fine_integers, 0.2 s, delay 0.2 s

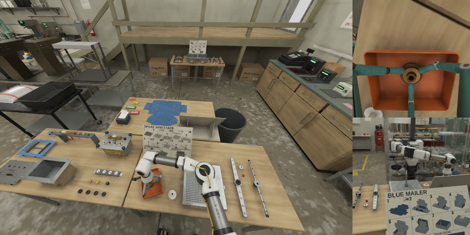R 449 243 -10, 0 0 -100, 99 -10 0, 37, tips 0 -24 166, 22 13 167, -22 12 167. Base. Camera 170 9 982, 72 9 -69, 13 -99 0
44925,24329,-961,-23317,-21016,23,3689,0,-2416,16629,2187,1262,16693,-2186,1237,16674,0,0,0

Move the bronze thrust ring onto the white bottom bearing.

44926,24362,798,-23333,-21020,14,2221,0,-2168,16507,1782,1047,16574,-1794,990,16528,-7,-1,1
